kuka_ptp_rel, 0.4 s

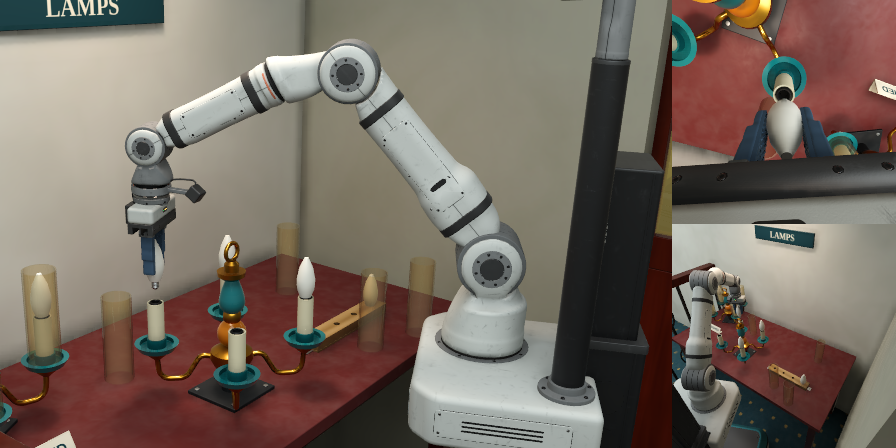R joints -4 34 84 0 62 5, 658 46 268, 0 0 -100, 0 100 0, 32. Torso joints 517. Camera 92 1384 809, 16 -94 -30, -98 -18 4

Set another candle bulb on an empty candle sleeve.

PTP_REL {A1 0.40, A2 0.35, A3 0.44, A4 0.78, A5 -0.86, A6 -0.99}
GRIP(27.4)
